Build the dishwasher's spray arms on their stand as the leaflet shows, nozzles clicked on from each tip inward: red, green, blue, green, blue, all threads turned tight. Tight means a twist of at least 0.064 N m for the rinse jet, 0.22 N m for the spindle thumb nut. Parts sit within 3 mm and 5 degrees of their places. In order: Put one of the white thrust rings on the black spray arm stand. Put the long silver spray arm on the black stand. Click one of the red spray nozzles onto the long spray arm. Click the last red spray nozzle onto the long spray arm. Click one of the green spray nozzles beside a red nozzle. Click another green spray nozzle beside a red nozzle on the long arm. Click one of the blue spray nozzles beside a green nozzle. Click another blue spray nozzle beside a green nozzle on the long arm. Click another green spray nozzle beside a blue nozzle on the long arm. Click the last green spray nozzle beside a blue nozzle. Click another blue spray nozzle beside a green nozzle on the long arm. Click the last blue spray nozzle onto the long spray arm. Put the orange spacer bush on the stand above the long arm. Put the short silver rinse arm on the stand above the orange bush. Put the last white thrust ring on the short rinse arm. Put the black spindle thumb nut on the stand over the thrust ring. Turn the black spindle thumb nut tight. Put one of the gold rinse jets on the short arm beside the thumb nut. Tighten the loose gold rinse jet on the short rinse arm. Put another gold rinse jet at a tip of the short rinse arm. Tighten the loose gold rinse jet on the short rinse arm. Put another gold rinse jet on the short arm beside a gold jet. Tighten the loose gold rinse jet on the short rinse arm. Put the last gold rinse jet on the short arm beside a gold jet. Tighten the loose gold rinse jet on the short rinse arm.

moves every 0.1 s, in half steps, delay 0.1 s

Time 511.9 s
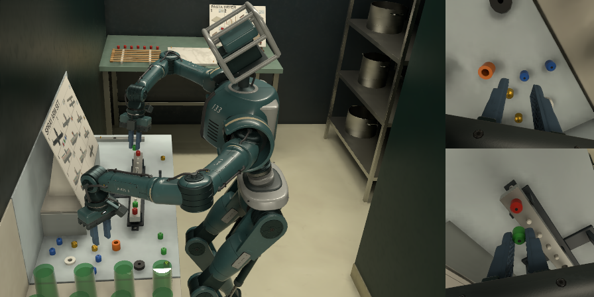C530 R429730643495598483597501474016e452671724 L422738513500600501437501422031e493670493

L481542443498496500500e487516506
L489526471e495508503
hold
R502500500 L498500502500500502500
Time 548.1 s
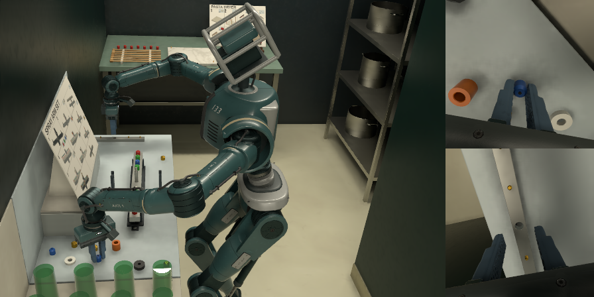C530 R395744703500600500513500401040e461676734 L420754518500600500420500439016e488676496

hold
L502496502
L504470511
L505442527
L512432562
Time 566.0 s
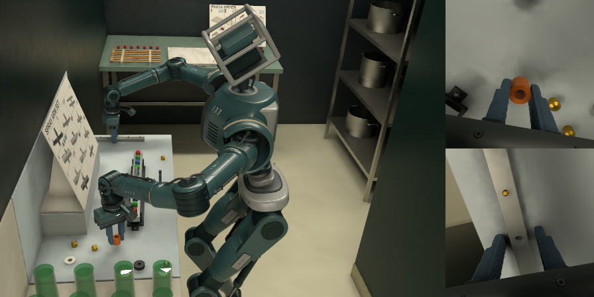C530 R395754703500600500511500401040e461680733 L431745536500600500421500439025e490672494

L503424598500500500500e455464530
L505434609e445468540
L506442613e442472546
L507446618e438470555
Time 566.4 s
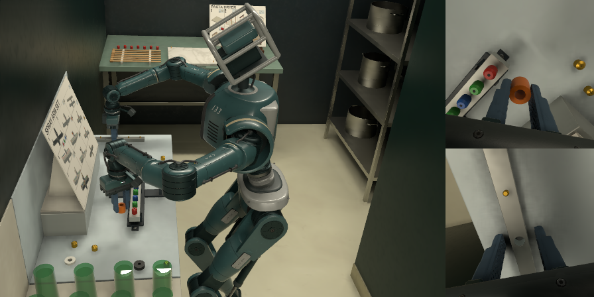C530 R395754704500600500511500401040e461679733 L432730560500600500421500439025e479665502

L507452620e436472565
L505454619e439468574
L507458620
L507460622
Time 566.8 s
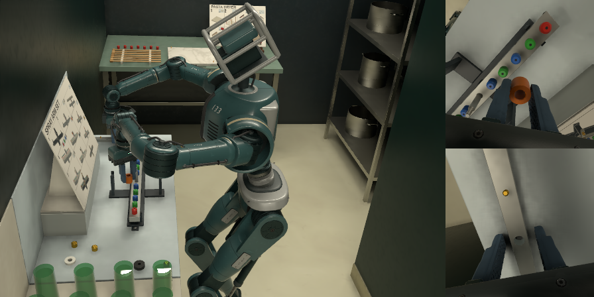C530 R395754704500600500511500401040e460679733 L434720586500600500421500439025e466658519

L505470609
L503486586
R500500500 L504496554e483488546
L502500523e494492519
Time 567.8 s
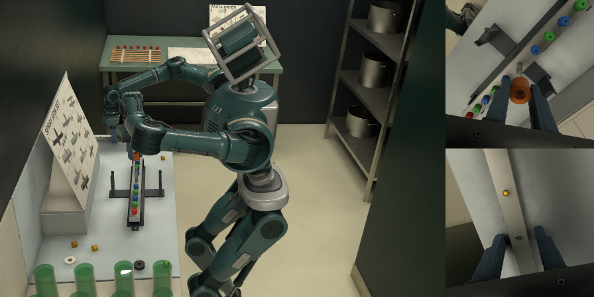C530 R395755704500600500511500401040e461680733 L435715606500600500421500439025e458655534

hold
hold
hold
L502516502
L501532504
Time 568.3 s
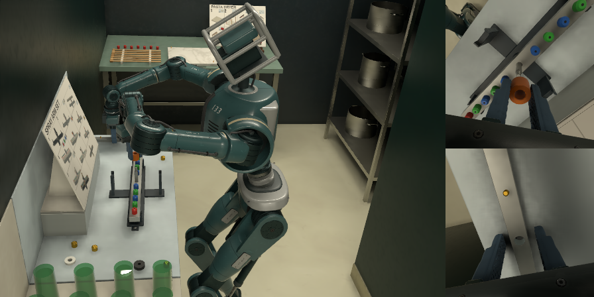C530 R395755704500600500511500401040e461680733 L435716605500600500421500439025e458656534

L502538502
L500536500
L500530500
L500526500
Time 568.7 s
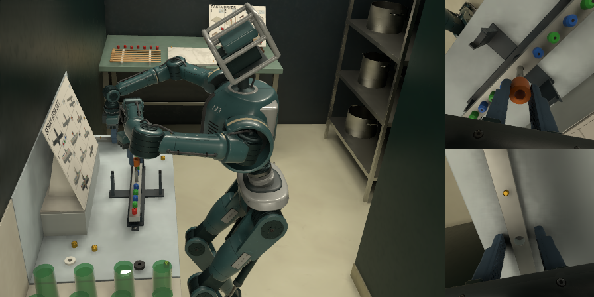C530 R395755704500600500511500401040e461680733 L435724606500600500421500439025e457660535

L500524500
L500524500
L500530500
L500538500
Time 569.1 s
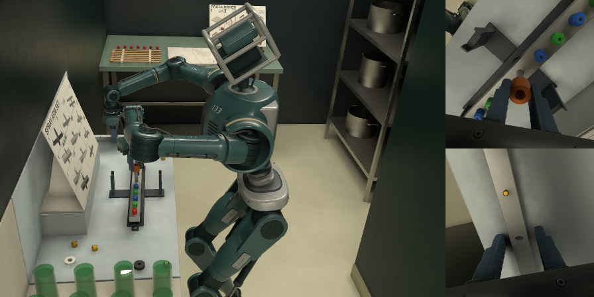C530 R395755704500600500511500401040e461680733 L435729606500600500421500439025e456663535

L500542500
L500540500e497512504
L500530500e497510506
L500518500
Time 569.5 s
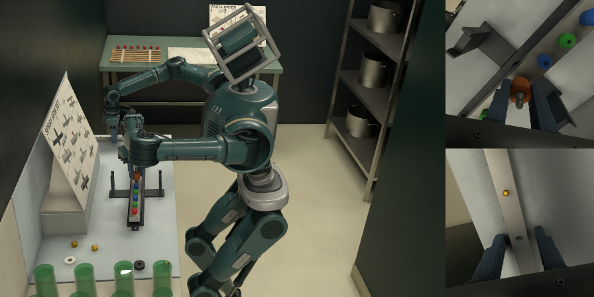C530 R395755704500600500512500401040e461680733 L435738606500600500421500439025e455667536

L500510500
hold
hold
R500500500500500500460 L500502500500500500520
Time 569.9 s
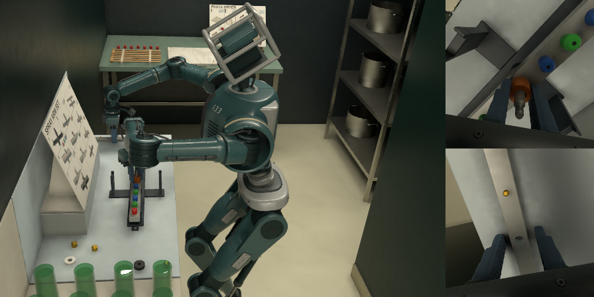C530 R395754704500600500511500401040e461679733 L435739606500600500421500439025e455667536

hold
hold
hold
hold
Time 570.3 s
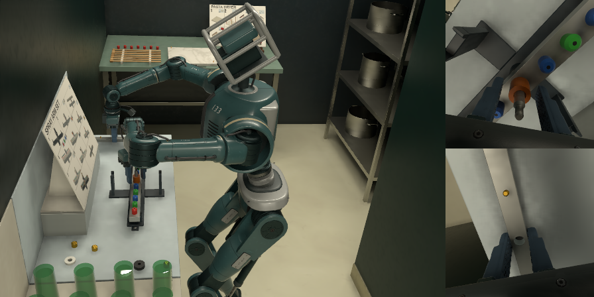C530 R395755704500600500511500401022e461679733 L435740606500600500421500439045e455668536

hold
R503486496 L500482500
R509462494 L500450500
R527442477 L498426498
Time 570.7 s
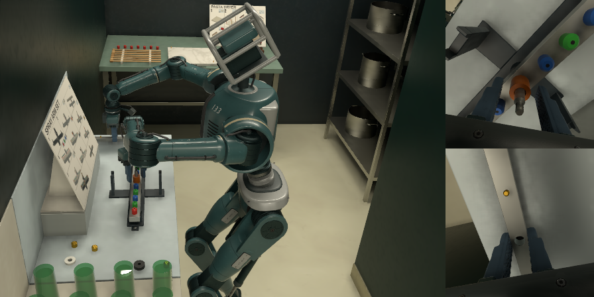C530 R396751703500600500512500401021e462678734 L435735606500600500421500439045e456665535

R552436451 L500416492
R569442430 L496428467e520460471
R573450419500500500500 L491458431
R573458410e498482498 L483490401
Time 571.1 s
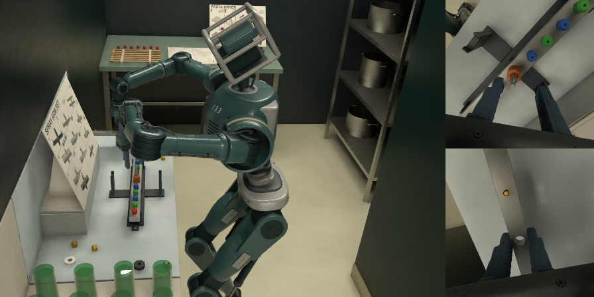C530 R409739689499600500511500401021e466674737 L434720598500600500421500439045e460658528

R570464406e484484487 L475510387
R566468401e470484474 L470522382
R561470398500498500500e460484464 L468530384
R555472395e452484454 L463534387
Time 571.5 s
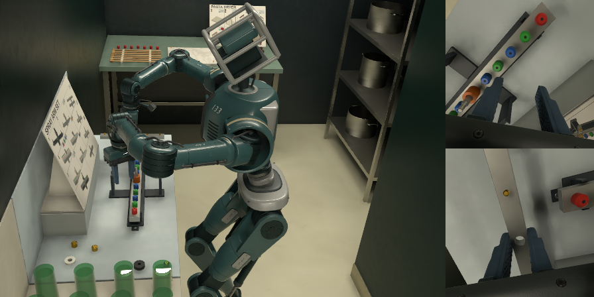C530 R424731668499600500512500401021e460671733 L428724573500600500421500439045e470662512

R549472394e445482438 L459536388
R544474390 L455538389
R538476387 L454540391
R531476384 L450538392e515516485
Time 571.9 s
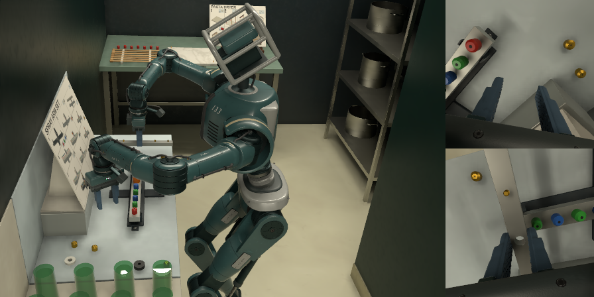C530 R433726644500600500512500401021e447667717 L418732549500600500421500439045e477668504

R523478382 L447540396
R513480382 L445542397
R505484383498498500500e468488384 L442544399
R498490396e479488398 L446540412
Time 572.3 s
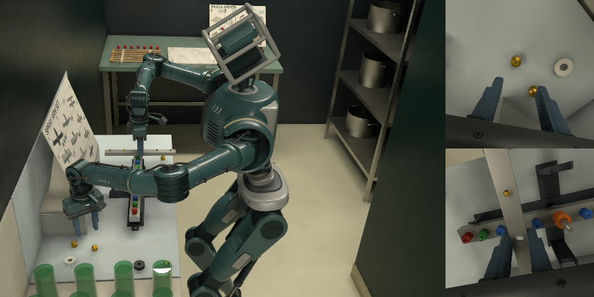C530 R437722618500600500513500401021e438664692 L407742525501600500421501439045e477673504

R492498419 L455538430
R492502449 L468528457
L483512484
R498500498
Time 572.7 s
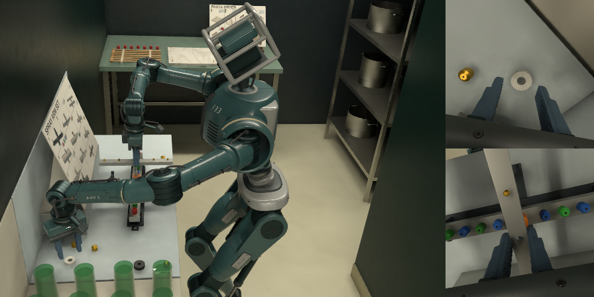C530 R435721606500600500513500401021e436664680 L400748515501600500421501439045e473677508

L500498502
hold
R498506500 L500510500
R496516501498502500500 L500524502
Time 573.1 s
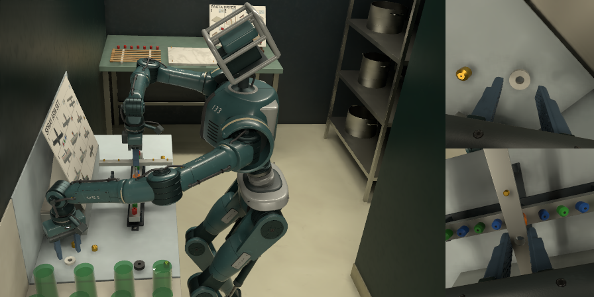C530 R435722606500600500513500401021e436664681 L400748515500600500421500439045e473677508

R496524501 L500532502
R498524500498500500500 L500532500
R500524500 L500522500
R500522500 L502510500
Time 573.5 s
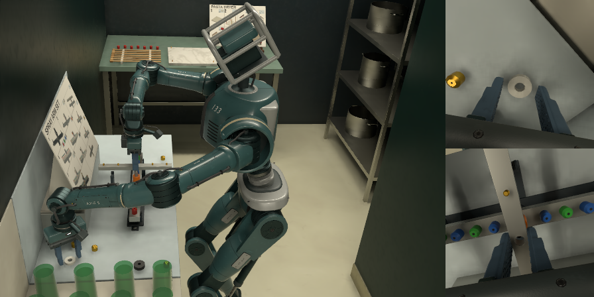C530 R435727606500600498512498401021e436667681 L400754515500600500421500439045e472680509

R502522500
R500522500
R498524500
R498520500
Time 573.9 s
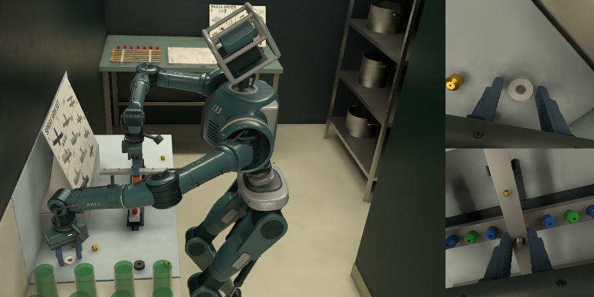C530 R435733606500600498512498401021e436670681 L400755515500600500421500439045e472681509

R498514500
hold
hold
hold
R498504500500500502510 L500500500500500500460
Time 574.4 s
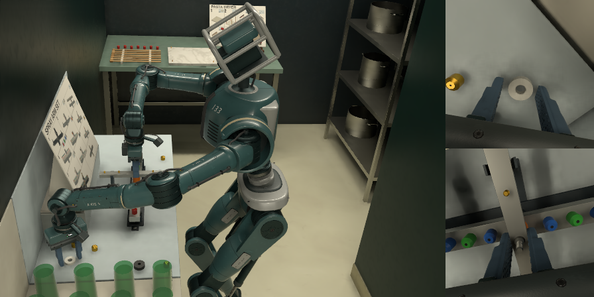C530 R435734606501600498512498401021e436671681 L400754515500600500421500439045e472680509

L500500500500500500460
R500504500 L498500500500500500460
L500500500500500500465
hold
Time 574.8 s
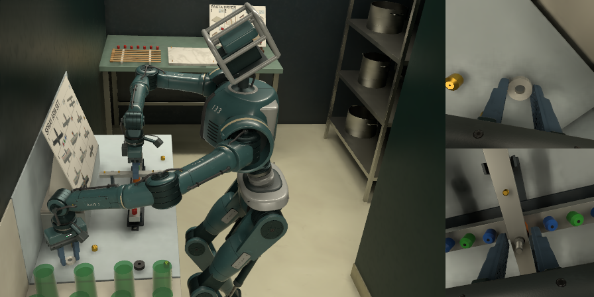C530 R435735606500600498512498401031e436671681 L400754515500600500421500439030e472680509

hold
R500482500 L503490505
R500448500 L511472516
R502430511500498500500e506456513 L525456540e520468483
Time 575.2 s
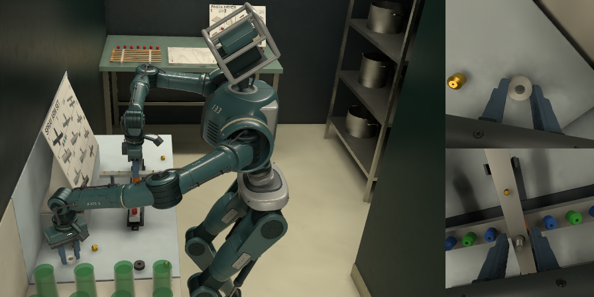C530 R435729606500600498512498401031e436669681 L401752517500600500421500439030e473679507

R508434532500492500500e506470511 L544450568e525462476
R516460564500478500500e512480565 L554448588e525466478
R525494601500460498500e519496600 L556450599e519470487
R529520620500446498500e530514616 L555452603e505476495
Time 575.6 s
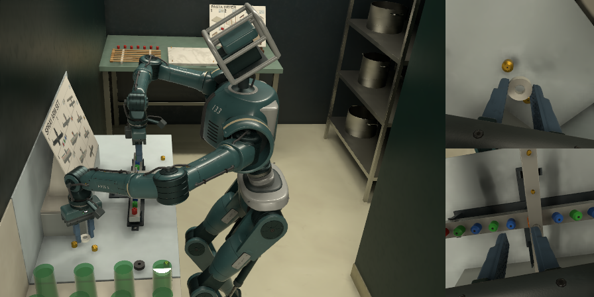C530 R438721619500600498529498404031e439664695 L411741534499600500421499439030e478671503

R531538622500436498500e540526618 L553454604e495474507
R529548620502430500500e551532616 L549454605
R530554618502428500500e562532610 L546454609
R530556618502432500500e575530606 L543454610
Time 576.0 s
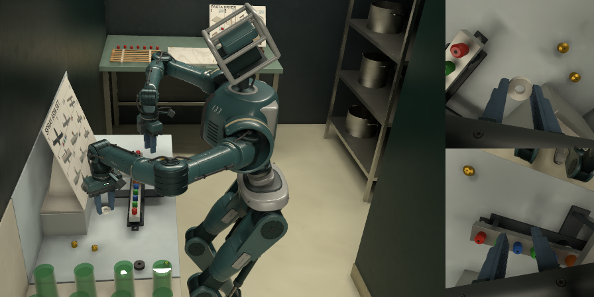C530 R445730645500600499572499430031e450670720 L422731557499600500421499439030e476666506

R530558616502440498500 L542456610
R527558601502452500500 L537456611
R521556580502470500500 L533458611
R514538552500486500500 L527458611
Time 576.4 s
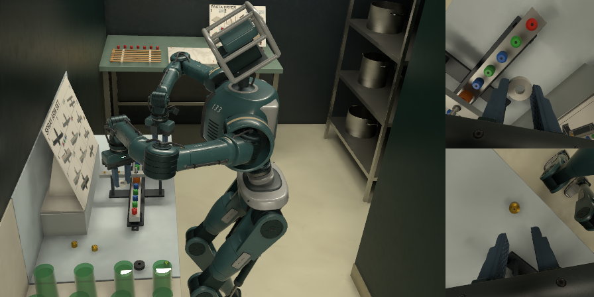C530 R451743667500600500592500460031e468676739 L430721582500600500421499439030e467660516

R506518524 L525460613
L519468602e464476579
L511482580e475480564
L506492550
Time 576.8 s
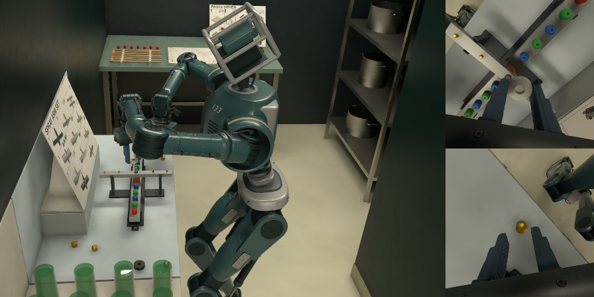C530 R451745670500600499592500462031e471677741 L435715603500600500421500439030e459655533

L502496521
hold
hold
hold
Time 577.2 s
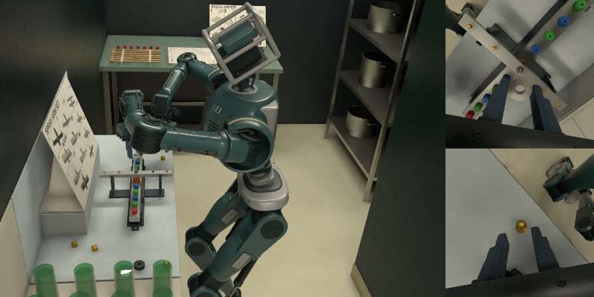C530 R451745670500600500592500461031e471677741 L435714606500600500421500439030e458654535

L500520500
L502542500
L502550500
L500546500
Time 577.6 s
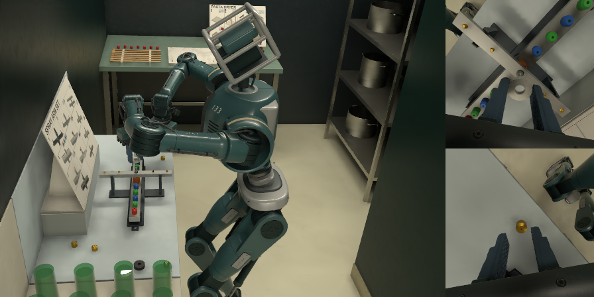C530 R451745670500600500592500461031e471677741 L435721606500600500421500439030e457658535

L500536500
L500528498
L500528500
L500530500
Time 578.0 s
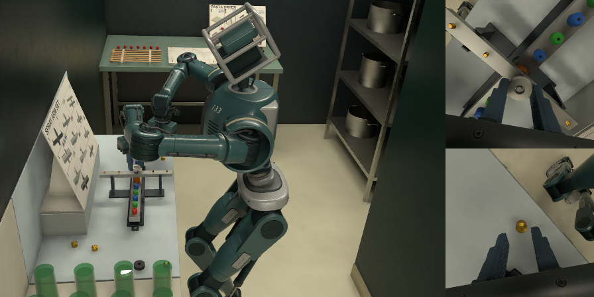C530 R451745670500600500592500461031e471677741 L435729606500600500421500439030e456662535

L500520500
hold
hold
R500500500 L500504500500500500517
hold
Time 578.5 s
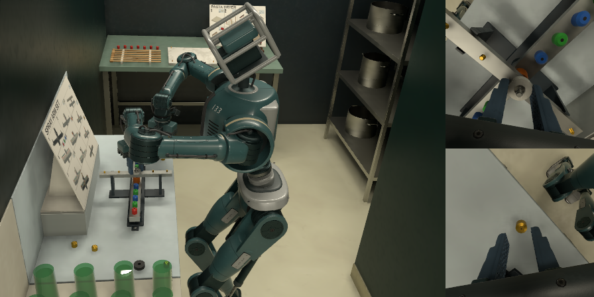C530 R451745670500600500592500461031e471677741 L435731606500600500421500439030e456663535

hold
hold
hold
hold
R500512500 L500488500
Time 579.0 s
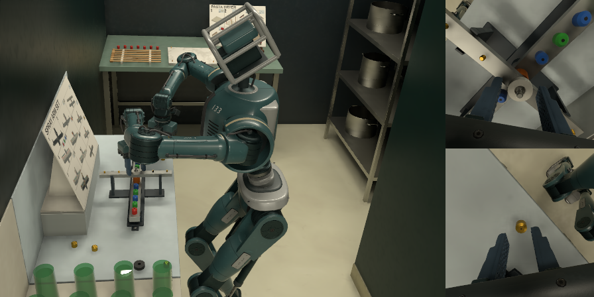C530 R451745670500600500592500461031e471677741 L435731606500600500421500439047e456663535

R500532498 L500464500e504478501
R503544496 L503456484e514468482
R503544496e489512492 L507470454
R503532496e490508490 L513490421
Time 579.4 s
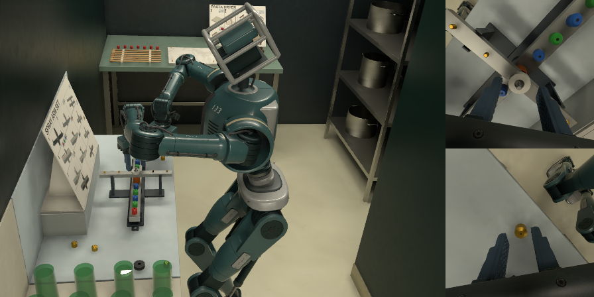C530 R451752670500600500592500461031e469680740 L435724603499600500421500439047e459659531

R500514498e495502495 L518506396
L521516382
L522520380
L524524380
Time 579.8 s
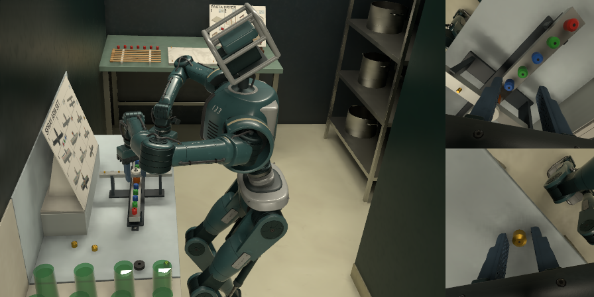C530 R452755670500600500592500461031e469680740 L439726580499600501421500439047e472661510

L522526380
L522528380e591522430
L522528380e596518439
L521528382e598520448
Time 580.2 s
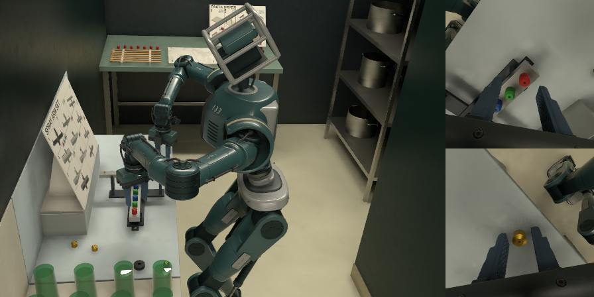C530 R452755670500600500592500461031e469680740 L444732554500600500421500439047e493666494

L521530382
L521532382
L521534384
L518534396
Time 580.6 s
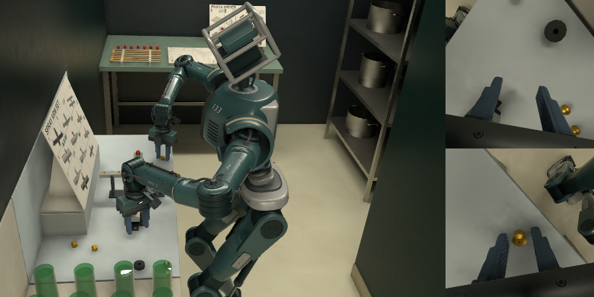C530 R452755670500600500592500461031e469680740 L449739528500600500421500439047e513672486

L516534418
L510526447
L505512476
hold
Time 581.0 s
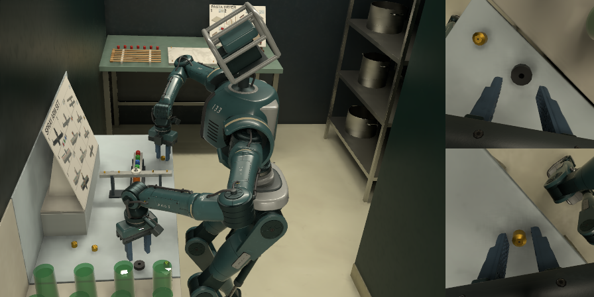C530 R452755670500600500592500461031e469680740 L452745512500600500421500439047e520674485

L498500502500500500500
hold
hold
L500498500
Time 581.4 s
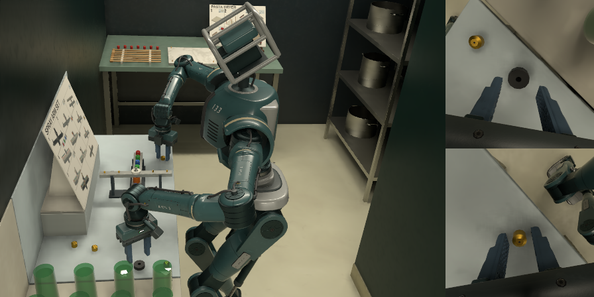C530 R452755670500600500592500461031e469680740 L452745512500600500421500439047e520674485

L500502500
L502522500
L502542502
L502546502
L500538500
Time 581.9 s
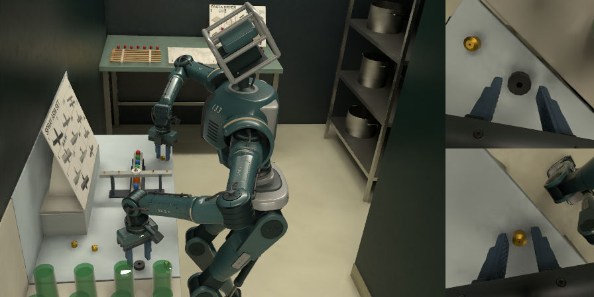C530 R452755670500600500592500461031e469680740 L452752512500600500421500439047e519675485

L500522500
hold
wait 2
L500498500500500500460
L500500500500500500460
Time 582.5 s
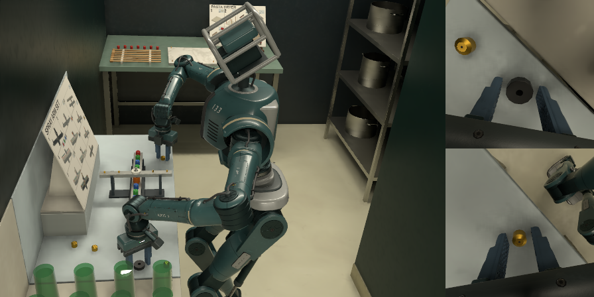C530 R452755670500600500592500461031e469680740 L452755512500600500421500439047e518676485

L500500500500500500460
hold
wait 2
L500500500500500500460
L500500500500500500466
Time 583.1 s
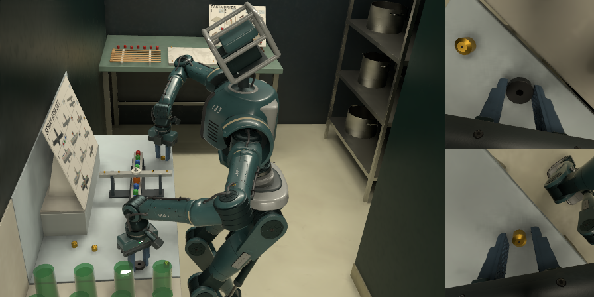C530 R452755670500600500592500461031e469680740 L452755512500600500421500439033e518676485

hold
hold
L500488508
L502470521
L505452548500486500500
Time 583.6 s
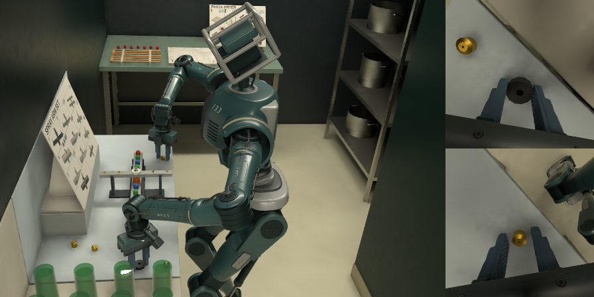C530 R452755670500600500592500461031e469680740 L452753514500600500421500439032e518675485

Re500500502 L505444580500462500500e475482503
L502444602500442498500
L500448604500430498500
L497456599500426500500
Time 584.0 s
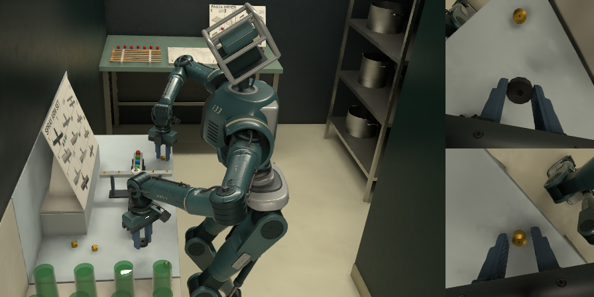C530 R452755670500600500592500461031e469680740 L453741532500600500444500417032e509671487

L494460595500424500500
L491464588500422498500
L487466585500422500500e426474534
L486466583500422500500e427470541
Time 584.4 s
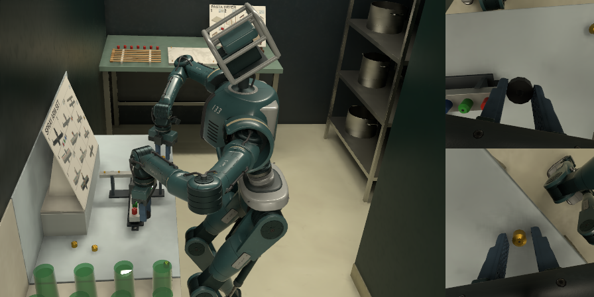C530 R452755670500600500592500461031e469680740 L451732552500600500498500400032e493667493

L486466583500422500500e427468549
L482468582500422500500e430470554
L479468586500422500500e431472560
L476466589500422500500e434470566
